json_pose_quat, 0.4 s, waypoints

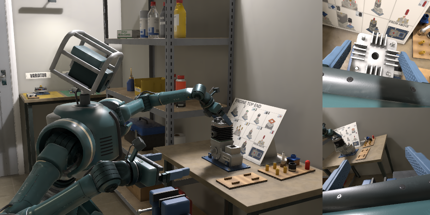R 402 -283 266, 63 77 -7, 77 -63 -9, 110. L 509 557 209, 53 43 -73, 62 -79 -1, 95. Base. Camera 583 -1253 612, -20 96 -18, 98 21 -1
{"right": {"position": [0.402, -0.283, 0.266], "rotation": [0.321, -0.675, -0.283, -0.602], "gripper": 0.110}, "left": {"position": [0.509, 0.557, 0.209], "rotation": [0.124, -0.881, -0.301, -0.344], "gripper": 0.095}, "base": [0.000, 0.000, 0.000]}

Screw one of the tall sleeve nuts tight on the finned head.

{"left": {"position": [0.475, 0.541, 0.257], "rotation": [0.123, -0.879, -0.310, -0.341]}}
